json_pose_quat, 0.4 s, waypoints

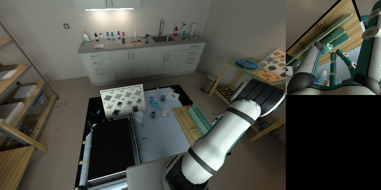R 313 -504 184, 0 1 -100, 0 100 1, 15, tips 0 -15 147, 113 -36 129, 9 13 147, -9 13 147, -112 -37 129. Base. Camera 21 165 962, 70 -16 -70, -23 -97 0
{"arm": {"position": [0.313, -0.504, 0.184], "rotation": [0.001, -0.002, -1.000, -0.007], "gripper": 0.015, "thumb": [0.000, -0.015, 0.147], "index": [0.113, -0.036, 0.129], "middle": [0.009, 0.013, 0.147], "ring": [-0.009, 0.013, 0.147], "little": [-0.112, -0.037, 0.129]}, "base": [0.000, 0.000, 0.000]}

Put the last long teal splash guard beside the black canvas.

{"arm": {"position": [0.308, -0.539, 0.161], "rotation": [-0.001, -0.002, -1.000, 0.000], "thumb": [0.000, -0.016, 0.146], "index": [0.112, -0.036, 0.130], "middle": [0.010, 0.013, 0.147], "little": [-0.112, -0.037, 0.130]}}
